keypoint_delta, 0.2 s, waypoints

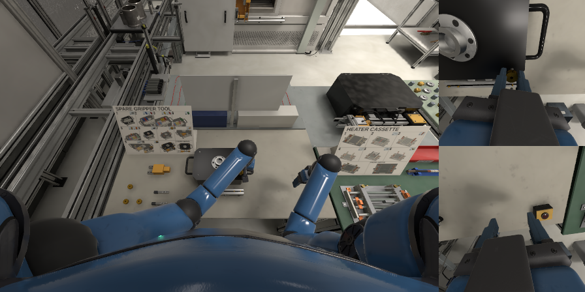R 399 775 268, 0 100 0, 100 0 0, 65. L 109 781 333, 0 100 0, 98 0 -22, 25. Base. Head 0 58. Camera 906, 0 85 53, 100 0 0

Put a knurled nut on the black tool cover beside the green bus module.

R500500500 L500503500487501503513501498 B500500500 E500500
